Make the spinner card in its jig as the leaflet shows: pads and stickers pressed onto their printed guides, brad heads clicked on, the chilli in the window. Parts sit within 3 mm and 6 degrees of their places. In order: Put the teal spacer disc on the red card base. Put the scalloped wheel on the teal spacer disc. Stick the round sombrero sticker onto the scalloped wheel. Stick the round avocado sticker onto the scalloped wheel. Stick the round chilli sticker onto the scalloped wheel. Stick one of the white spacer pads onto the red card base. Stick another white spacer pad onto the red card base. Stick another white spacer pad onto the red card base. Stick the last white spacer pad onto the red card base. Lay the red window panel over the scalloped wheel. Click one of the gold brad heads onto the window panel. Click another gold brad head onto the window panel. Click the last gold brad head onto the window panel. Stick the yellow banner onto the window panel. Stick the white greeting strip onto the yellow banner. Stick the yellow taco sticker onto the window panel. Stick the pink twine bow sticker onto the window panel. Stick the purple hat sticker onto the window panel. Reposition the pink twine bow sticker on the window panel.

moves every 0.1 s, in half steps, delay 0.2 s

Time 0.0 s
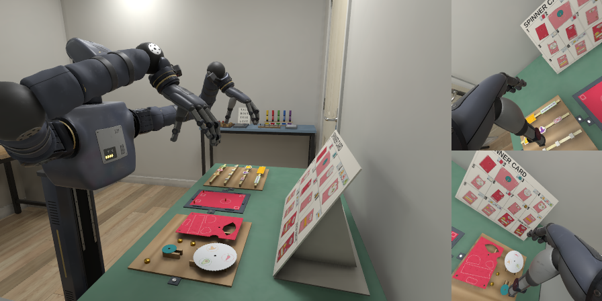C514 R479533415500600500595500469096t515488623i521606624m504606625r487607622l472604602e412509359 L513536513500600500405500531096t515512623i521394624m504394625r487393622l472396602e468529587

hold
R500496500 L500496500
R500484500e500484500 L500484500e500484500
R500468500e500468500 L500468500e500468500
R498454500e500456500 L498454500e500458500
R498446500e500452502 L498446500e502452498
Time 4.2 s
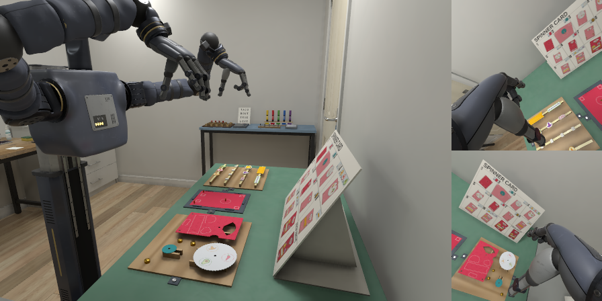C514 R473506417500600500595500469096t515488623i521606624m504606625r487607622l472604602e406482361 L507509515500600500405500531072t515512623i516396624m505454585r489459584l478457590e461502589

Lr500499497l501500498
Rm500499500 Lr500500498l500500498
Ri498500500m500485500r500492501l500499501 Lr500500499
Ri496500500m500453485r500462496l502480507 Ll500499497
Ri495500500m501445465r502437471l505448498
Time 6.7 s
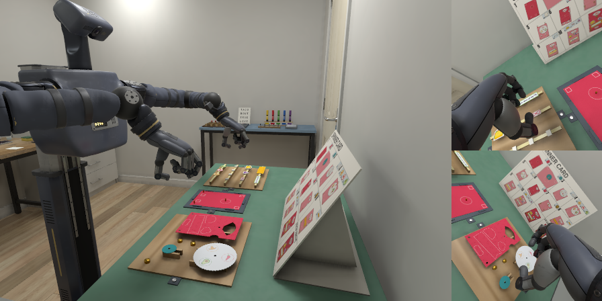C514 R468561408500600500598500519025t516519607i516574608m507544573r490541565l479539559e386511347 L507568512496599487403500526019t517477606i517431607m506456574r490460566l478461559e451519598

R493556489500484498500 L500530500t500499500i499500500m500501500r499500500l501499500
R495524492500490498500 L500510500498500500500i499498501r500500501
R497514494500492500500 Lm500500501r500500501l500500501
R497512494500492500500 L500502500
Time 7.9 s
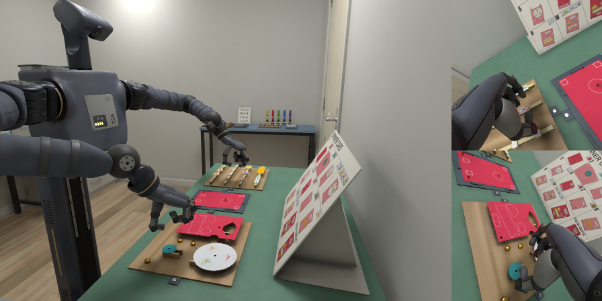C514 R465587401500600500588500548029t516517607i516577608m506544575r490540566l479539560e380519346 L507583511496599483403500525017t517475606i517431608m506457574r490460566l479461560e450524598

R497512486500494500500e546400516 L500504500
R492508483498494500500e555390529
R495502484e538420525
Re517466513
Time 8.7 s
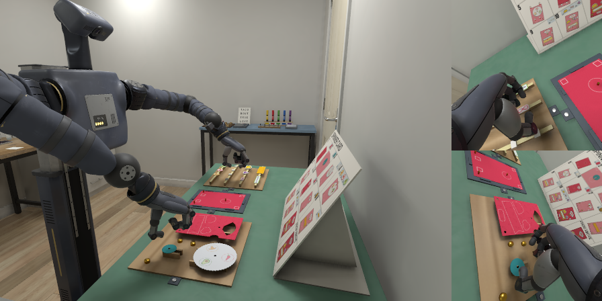C514 R464591400501600500583499556029t516517607i516577608m506544575r490540566l479539560e394492351 L507584511496599483403500525017t517475606i517431608m506457574r490460566l479461560e451524598

R496490500500504500500
R494476497500508500500e473506490
R490460495500514500500e452514482
R487450493500516500500e440520479
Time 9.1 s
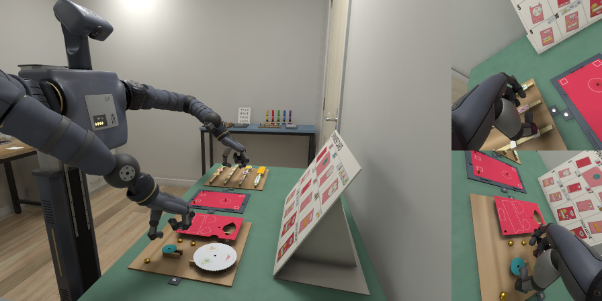C514 R464590400500600500584500555029t516517607i516577608m506544575r490540566l479539560e393492351 L507584511496599483403500525017t517475606i517431608m506457574r490460566l479461560e451525598

R489456493500514500500e450518484
R491470495500510500500e467512491
R496484498500506502500e484504495
hold
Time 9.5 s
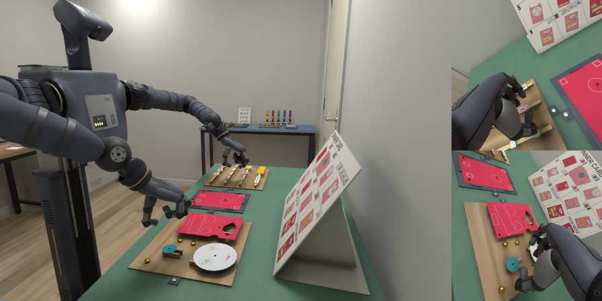C514 R462581398501600500589499546029t516517607i516577608m506544575r490540566l479539560e382496347 L507584511496599483403500525017t517475606i517431608m506457574r490460566l479461560e451525598

R502500500500500500500
R500500500
hold
hold
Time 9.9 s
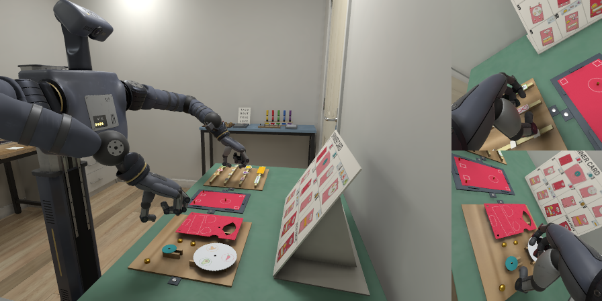C514 R461579398500600500590500544029t516517607i516577608m506544575r490540566l479539560e380496347 L507584511496599483403500525017t517475606i517431608m506457574r490460566l479461560e451525598

R500500502
R501500508506504501500
R499498516512508503500
R498496522518510504500
R499494530525514508500
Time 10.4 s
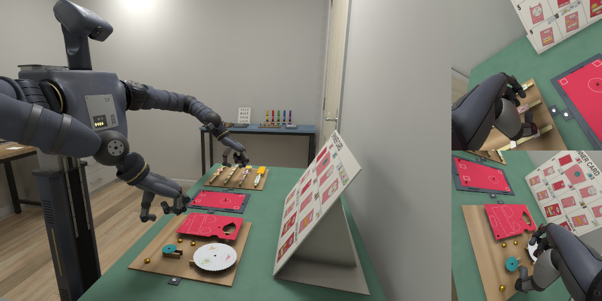C514 R461579399500600502590500543029t516517607i516577608m506544575r490540566l479539560e380496347 L507584511496599483403500525017t517475606i517431608m506457574r490460566l479461560e451525598

R501492536531520509500
R502488542537522511500
R502484546543526514500
R506478548550530516500
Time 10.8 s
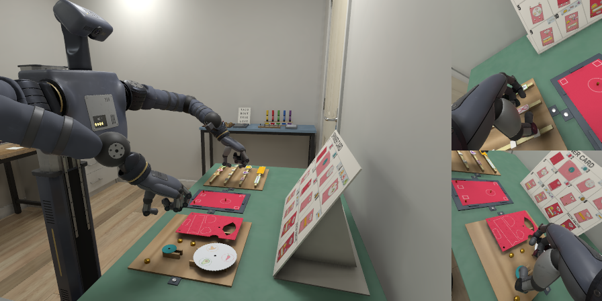C514 R461578404496599516594498535029t516517607i516577608m506544575r490540566l479539560e381498347 L507584511496599483403500525017t517475606i517431608m506457574r490460566l479461560e451525598

R510474549556534519500
R514466547560538523500
R520460544565542526500
R526456538567546528500
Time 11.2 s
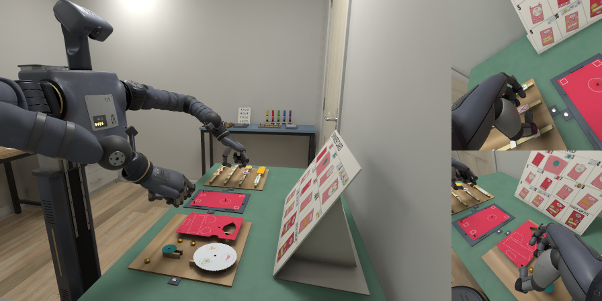C514 R462573417493584554599501511029t516517607i516577608m506544575r490540566l479539560e381501346 L507584511496599483403500525017t517475606i517431608m506457574r490460566l479461560e451525598

R531454527571548530500
R536452517575550533500
R540454502578552537500
R545458488580556541500
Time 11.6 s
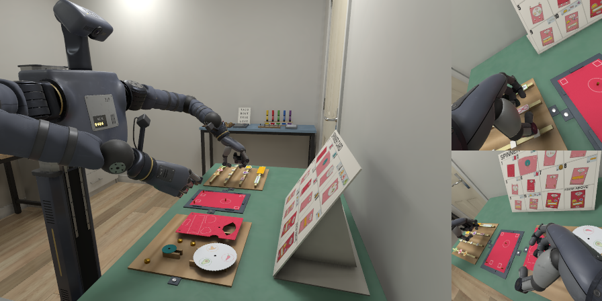C514 R468562426503547588596524484029t516517607i516577608m506544575r490540566l479539560e381506346 L507584511496599483403500525017t517475606i517431608m506457574r490460566l479461560e451525598

R548466472582558543500
R547478460584558545500
R543492446587560546500
R538506436587562550500e490530501
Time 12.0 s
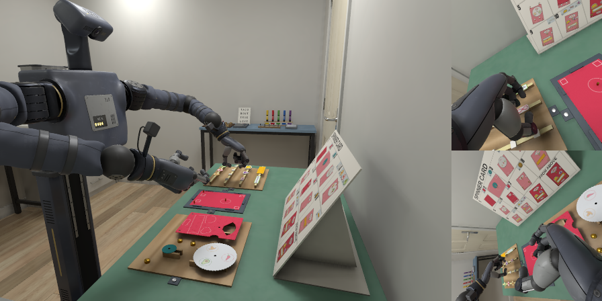C514 R479551424535497593573563475029t516517607i516577608m506544575r490540566l479539560e380512346 L507584511496599483403500525017t517475606i517431608m506457574r490460566l479461560e451525598

R532522429587562552500
R521538426587562552500
R509554427585562553500e486526501
R496566430583562553500e482528502
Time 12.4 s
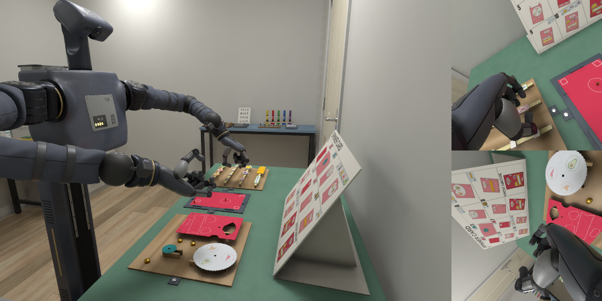C514 R489551410578468554537593501029t516517607i516577608m506544575r490540566l479539560e378519346 L507584511496599483403500525017t517475606i517431608m506457574r490460566l479461560e451525598

R484574437581562553500e482526502
R473576446579562553500e486522503
R468570457575562551500e490518503
R469556463573562548500e492516503
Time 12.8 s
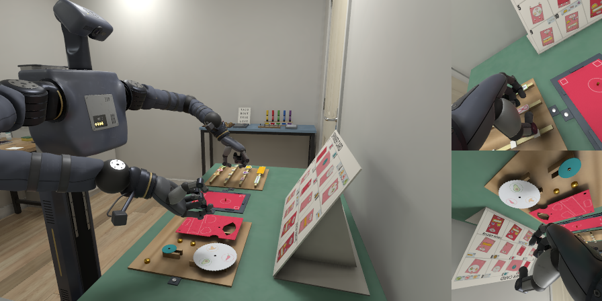C514 R490565392599489496512586549029t516517607i516577608m506544575r490540566l479539560e375524346 L507584511496599483403500525017t517475606i517431608m506457574r490460566l479461560e451525598

R469542471570560546500e494508501
R466530481566558542500e494506501
R467518491562556541500e498508502
R466510501560552539500e498508502
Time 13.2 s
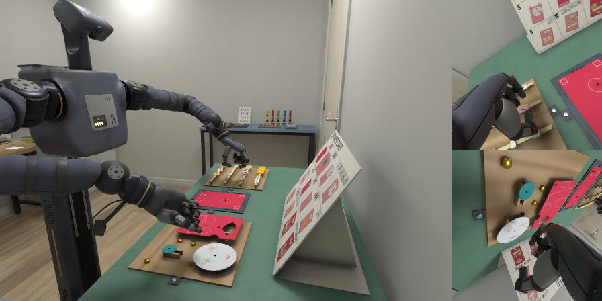C514 R482580383584536459517554583029t516517607i516577608m506544575r490540566l479539560e372527347 L507584511496599483403500525017t517475606i517431608m506457574r490460566l479461560e451525598

R467504511556548537500e500506502
R467498517551542536500e502504502
R470492521549538534500e498504500
R472488523545532532500e498504500
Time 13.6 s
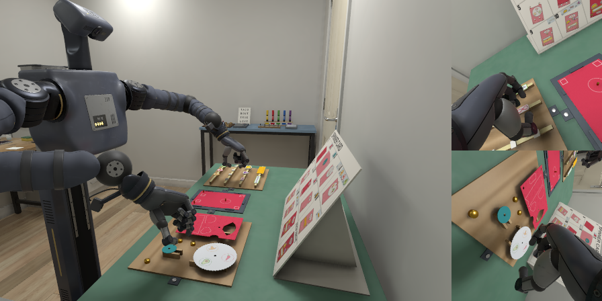C514 R473584382550576458540523589029t516517607i516577608m506544575r490540566l479539560e372529347 L507584511496599483403500525017t517475606i517431608m506457574r490460566l479461560e451525598

R472486525539528531500e498504500
R474484524535524527500e498502500
R478484522530520523500e498502500
R484484520524516520500e500502500
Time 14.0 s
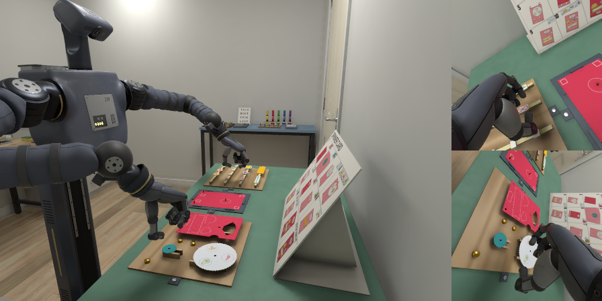C514 R466583388521595478558506581029t516517607i516577608m506544575r490540566l479539560e371529347 L507584511496599483403500525017t517475606i517431608m506457574r490460566l479461560e451525598

R486484517520512516500e502506502
R489488513515508513500e500502500
R493492509511506509500
R496494504
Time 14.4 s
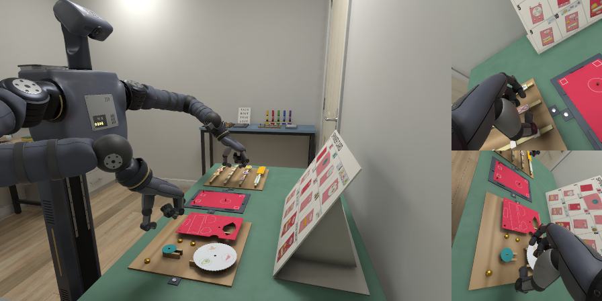C514 R461579393504600495568501574029t516517607i516577608m506544575r490540566l479539560e371530347 L507584511496599483403500525017t517475606i517431608m506457574r490460566l479461560e451525598

R498498502502502502500
hold
hold
R500508500
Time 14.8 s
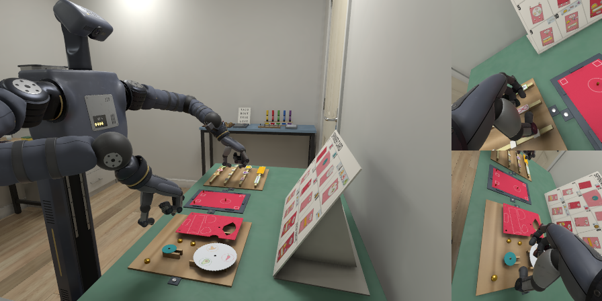C514 R460578394500600500570500572029t516517607i516577608m506544575r490540566l479539560e371530347 L507584511496599483403500525017t517475606i517431608m506457574r490460566l479461560e451525598

R502518500
R504532502
R506544503
R506550503
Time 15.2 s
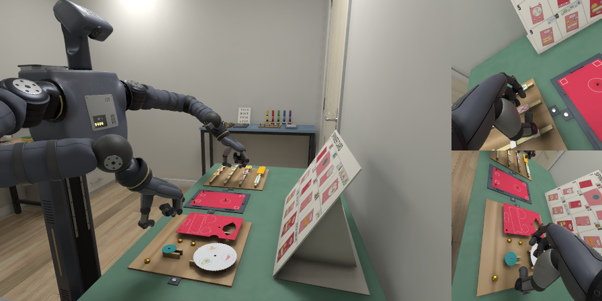C514 R460580394500600500570500572029t516517607i516577608m506544575r490540566l479539560e372530347 L507584511496599483403500525017t517475606i517431608m506457574r490460566l479461560e451525598

R504548504
R504536504
R502524502
hold
